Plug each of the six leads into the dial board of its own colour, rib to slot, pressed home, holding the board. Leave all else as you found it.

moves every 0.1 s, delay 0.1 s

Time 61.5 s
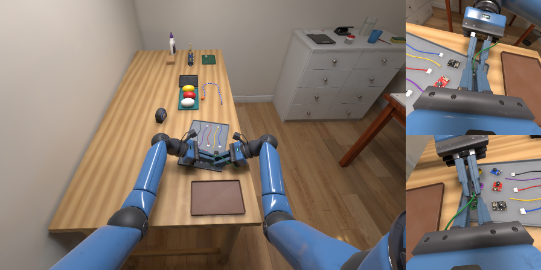C546 R513672378414551500500500600020e555644298 L510668378586551505506500400011e451631296

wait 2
L499501499501500500500
L499502499
L500503500
L500506500
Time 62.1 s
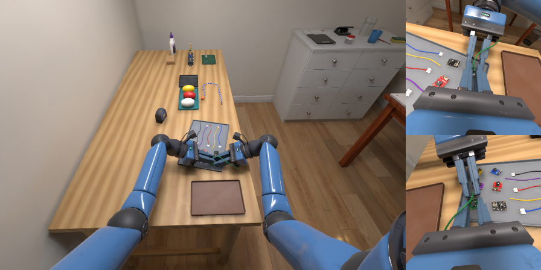C546 R513672378414551500500500600020e555644298 L510668378586551506506501400011e451631296

L500508500
L500509499
R500500500500500500500 L500509500
hold
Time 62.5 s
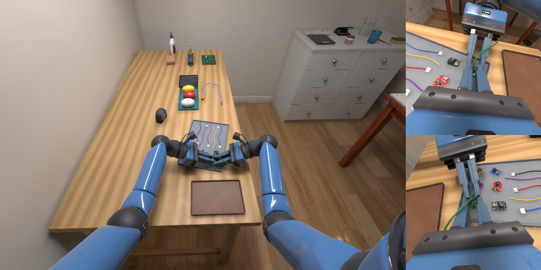C546 R513672378414552500500500600020e555644299 L510670379586550506506502400012e451631297

hold
L500504500
L500503500499500501510
L500502500500500501505
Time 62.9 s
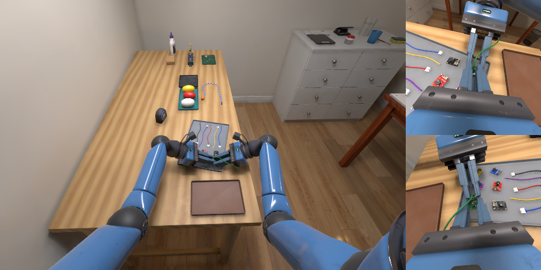C546 R513672378414551500500500600020e555644298 L510670379586550506506502400011e451631297

hold
hold
hold
hold
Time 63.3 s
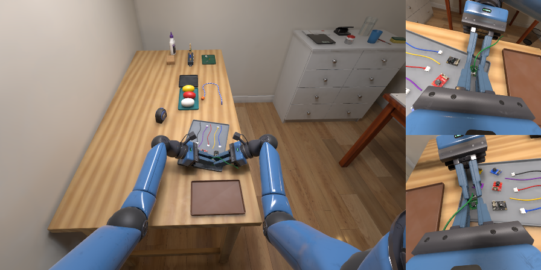C546 R513672378414551500500500600020e555644298 L510670378586551506505502400016e451631296

L501500500499500500500
L500496500499502497500
L500491500499503495500
L499492500
L500497499500500499500
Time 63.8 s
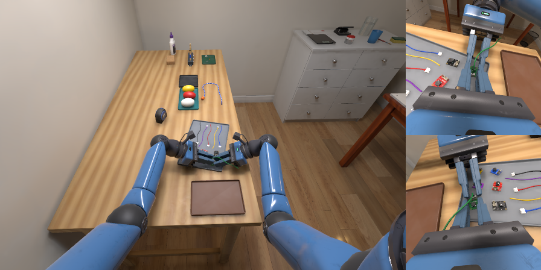C546 R513672378414551500500500600020e555644298 L510669378588547503503500400016e450629298

hold
L500500500500500499492
hold
hold
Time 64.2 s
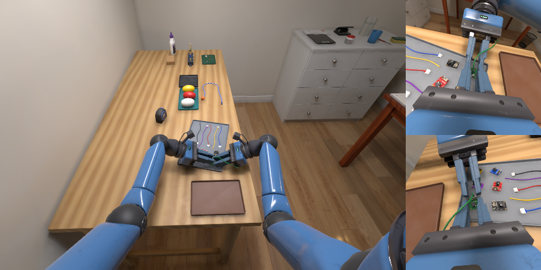C546 R513672378414551500500500600020e555644298 L510668378589546503503500400016e450629298

hold
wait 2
L501500500
L501501500
L501503500
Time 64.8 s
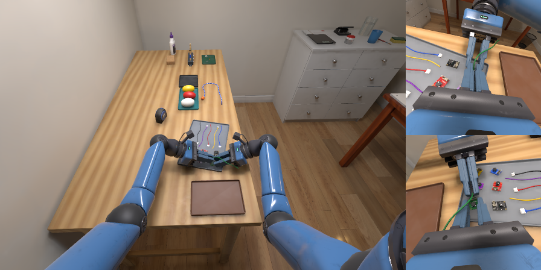C546 R513672378414551500500500600020e555644298 L510668378589546503503500400006e450629298

L501504500
L500506499
L500508499500500501500
L500509499
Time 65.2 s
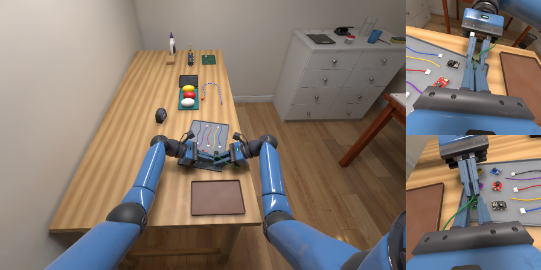C546 R513672378414552500500500600020e555644298 L510669379589545503503500400006e450629299

L500511499
L499510499
hold
hold
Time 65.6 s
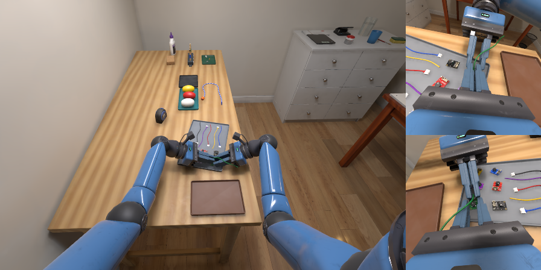C546 R513672378414552500500500600020e554644299 L510670379589545503503501400006e450628299

L498504499
L498501499499500502515
L498499499
L497498499
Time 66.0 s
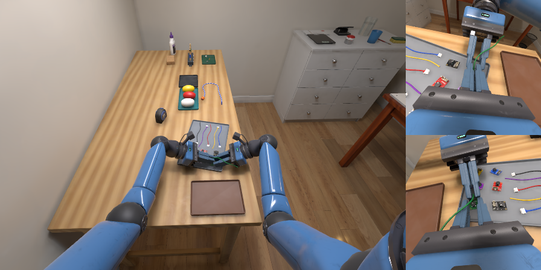C546 R512672378414551500500500600020e555644298 L510669379589545503503500400007e450629299

L496496499
L494494500
L488492500500499501500
L482491500499496503500
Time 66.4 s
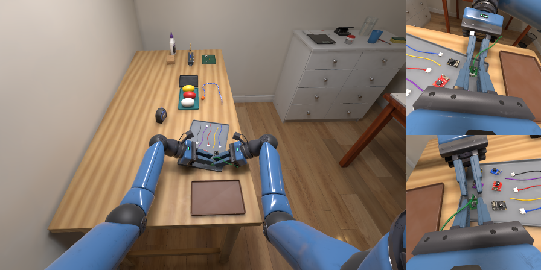C546 R513672378414551500500500600020e555644298 L509668378589546503503500400021e450629298

R499496502500501500500 L483495501496488508500
R497492505500503499500 L487501502493479512500
R493488515500509499500 L488506503494469512500
R490487526500515500500 L485506503497461511500
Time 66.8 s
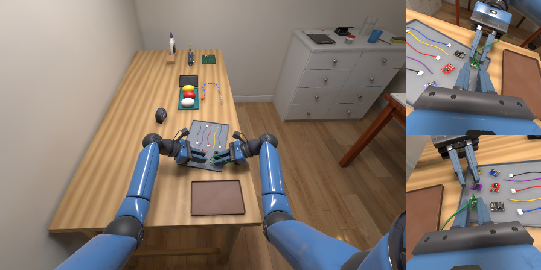C546 R512671379415552502502500600020e555644298 L502666379581557515522496402021e448636290

R486488538500521500500 L479502500502455505500
R482491547499527500500 L474497496508453498500
R481495550499530500500 L476494492510463494500
R481498551500530500500 L483493491510476494500
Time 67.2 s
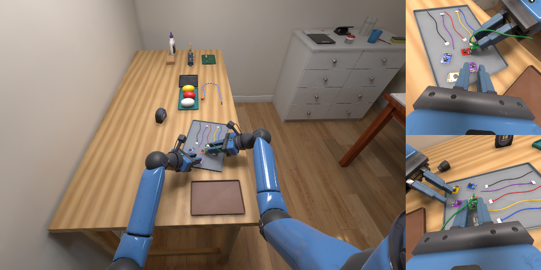C546 R506666395419552527532502595020e551643300 L492667379551561561577500436021e449650266

R482501552500530500500 L491496495507488496500
R483504552500531500500
R484507550500530500500 L500500500
R484509545501527500500
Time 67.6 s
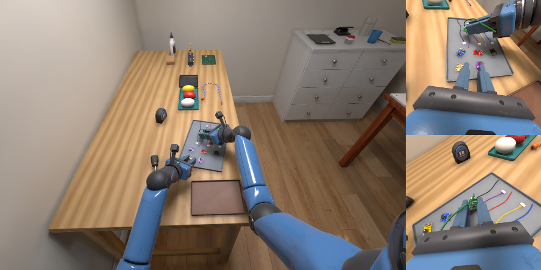C546 R498666418439553559570503571020e544640304 L488665377539551577589500455021e449654256

R487510533501520500500
R491511519501513500500
R496509508501507500500
R499506502 L501500500
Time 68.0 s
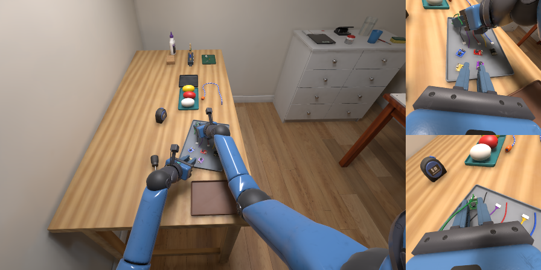C546 R493671433459552575588503547020e536633311 L488665376539551577589500455021e449654255

hold
hold
hold
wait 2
R501502500
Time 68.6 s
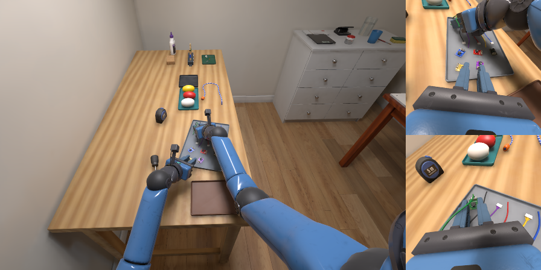C546 R492672434461552576589502545020e535633312 L488665376539551576589500455021e449654255

hold
hold
hold
R501502500500500500510
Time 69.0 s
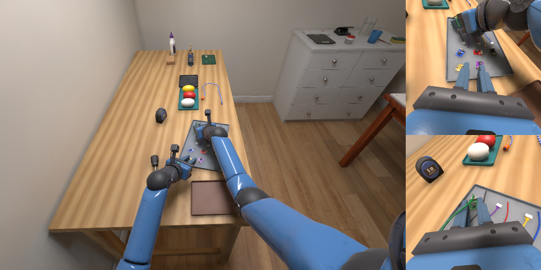C546 R492672434461551576589502545020e535633312 L488665376539551576589500455021e449654256

R501502500500500500509 L500500500
hold
hold
hold
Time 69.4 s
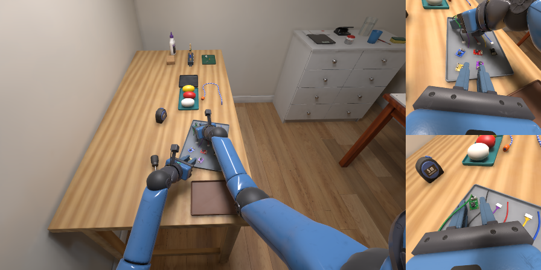C546 R492672434460551576589502545030e535633312 L488665376539551576589500454021e449654256

hold
R500501500
R501498498
R503494495
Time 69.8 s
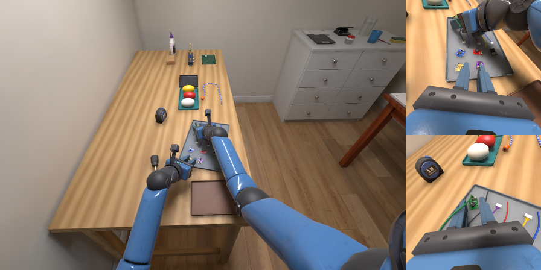C546 R492672434461551576589502545029e535633312 L488665376539551576589500455021e449654256

R506488489
R508483484500499499500
R509482482502497495500
R507485485505494488500 L502499500500500500508
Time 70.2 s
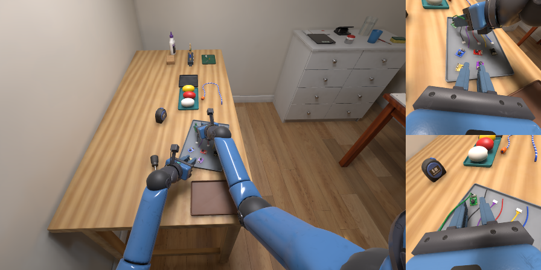C546 R495666428461552576589500546029e537638306 L488665376539551576589500454021e449654255

R503490491509488477500 L508500501
R500494497512482468500 L514502503
R499498500513479462500 L517504505
R499500502514477460500 L516505505
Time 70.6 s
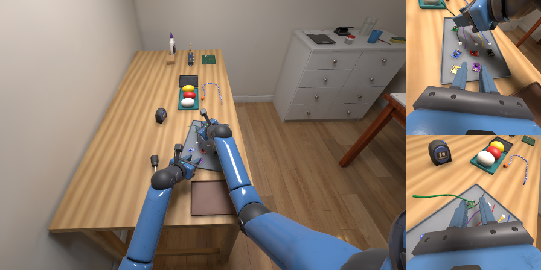C546 R497663425465555576570461560029e537640303 L492666377539551576589500454029e450653256

R499502502514476459500 L510505504
R500502502513475459500 L504504503
R500502501512475459500
R502503501511475459500
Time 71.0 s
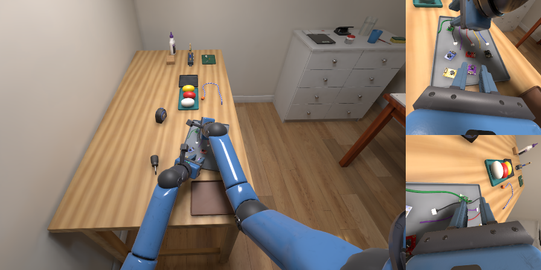C546 R496663426473559576506422562029e535639304 L496668379539551576589500455029e451653259

R503504502510474459500
R504504502510473459500
R505504502509473459500
R506504503508473459500
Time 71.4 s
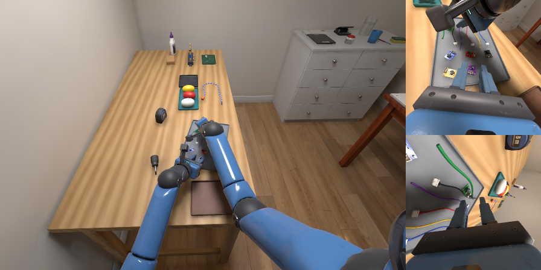C546 R498665426481562576437433538029e533638305 L496668379539551576589500454029e451653259

R506502503507473459500
R507503503506473459500 L500500500
R508503504506473459500
R508501505505472459500
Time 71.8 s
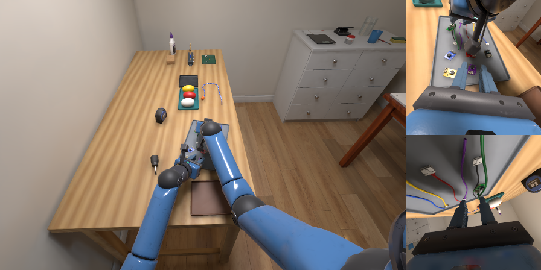C546 R501667428489564576401485498029e532636307 L496668379539551576589500454029e451653259

R508500505504472459500
R508500506503472459500
R508501506502472459500
R507499506502472459500
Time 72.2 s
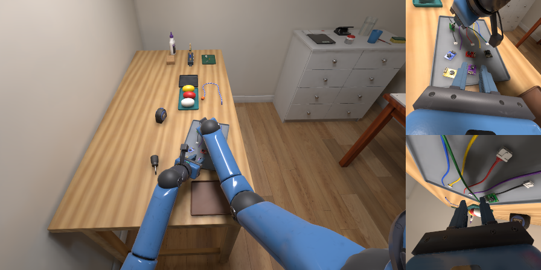C546 R504667430496564576421545458029e531634309 L496668379539551576589500454029e451653259

R506499507502472459500
R505498507501472459500
R504498507499473458500
R502498507499473458500
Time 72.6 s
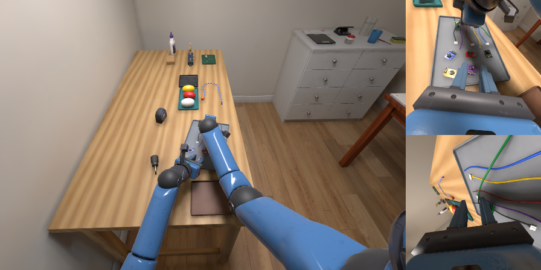C546 R507667434503564577485577437029e530632312 L496668379539551576589500454029e451653259

R501499507498472459500
R501499508497472459500
R500499507497473459500
R499500507496473459500
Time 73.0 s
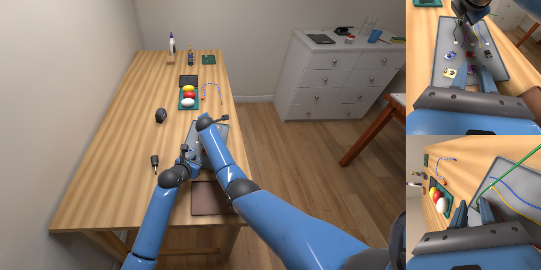C546 R508667437511562578558560444029e528627315 L496668379539551576589500454029e451653259

R498502507495474460500
R498502506495477464500
R498502503496482473500
R499501502498488483500
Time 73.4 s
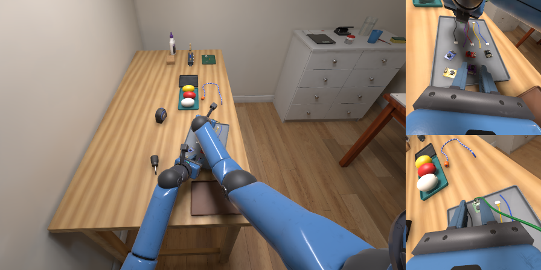C546 R507668440517560578595511471029e525622319 L496668379539551576589500454029e451653259

R499500501499495492500
R500499500500499498500
hold
hold
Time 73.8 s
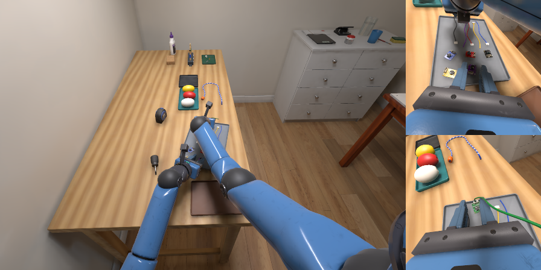C546 R507668440517559579598500479029e524621320 L496668379539551576589500454029e451653259

L501504502
L502509504500499500500
L502509503
L501507502
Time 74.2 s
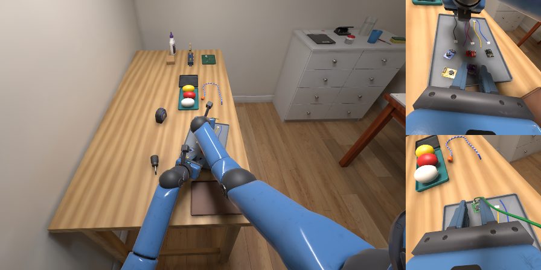C546 R507668440517559579598500478029e524621320 L496671380538551577589500455029e451652259

L500504501
L500502500500500500470
hold
hold
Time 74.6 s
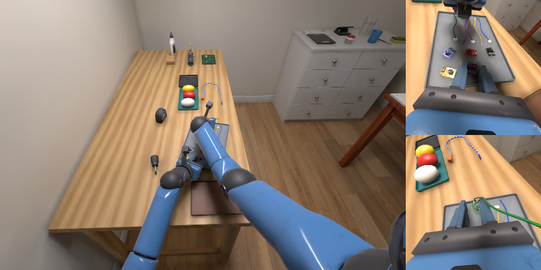C546 R507668440517559579598500478029e524621320 L496672381538551577589500455029e452652259

hold
hold
hold
L500499500500501500500
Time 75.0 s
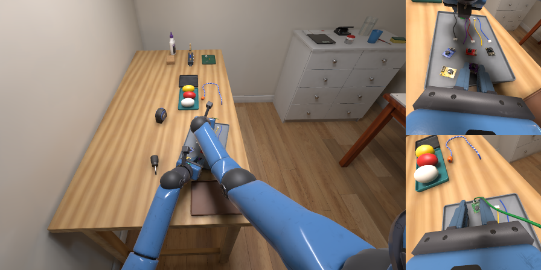C546 R507668440517559579598500478029e524621320 L496672380538551577589500455021e452652259

L500498500499504501500
L500495501499508501500
L500493501499517500500
L500493501499526500500
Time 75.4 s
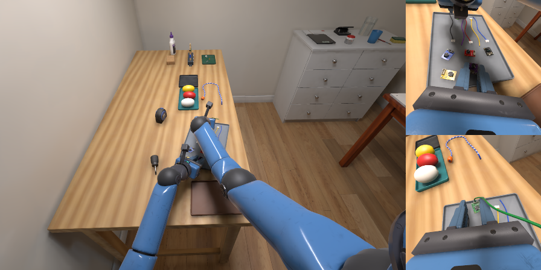C546 R507668440517559579598500478029e524621320 L497671381545553572585500447021e451652261

L501497501499532500500
L501501501500535500500
L500504500501530499500
L499505499501523499500
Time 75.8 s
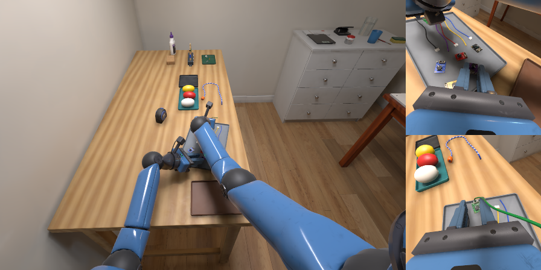C546 R507668440517559579598500478029e524621320 L497670381573553543551500414021e448647274

L499504499500513499500
R500499499 L499502499500505500500
L500502499
hold
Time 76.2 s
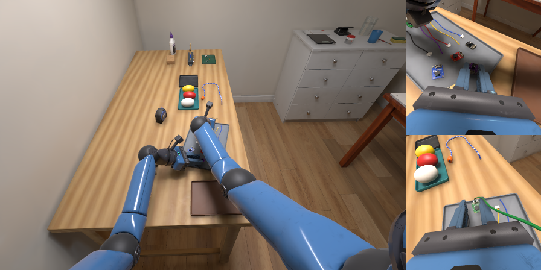C546 R507668440517559579598500478029e524621320 L497672381580552530535500406021e446642283

L500500500500500500500
R500500500
hold
hold
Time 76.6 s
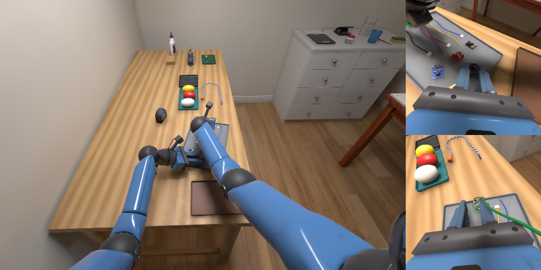C546 R507668440517559579598500478029e524621320 L497672381580552530535500406021e446641283

L500500500500500500510
L500500500500500500509
hold
hold
R500500500500499499492
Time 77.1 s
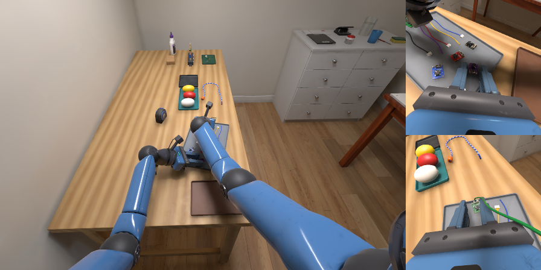C546 R507668440517559579598500478029e524621320 L497672381580552530535500406030e446641283

R502499504501495497500 L500497500
R503498508503491494500 L498494499
R504498509503489492500 L489487496
R504499509503489492500 L482483492
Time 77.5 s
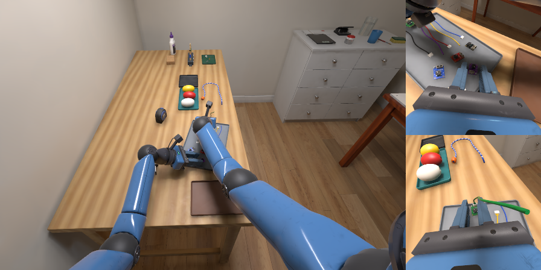C546 R507667442514556582599494488021e525621320 L496670381580552530535500406030e446642283

R503503507502493495500 L486488494
R501506505
R500506503
R500504501
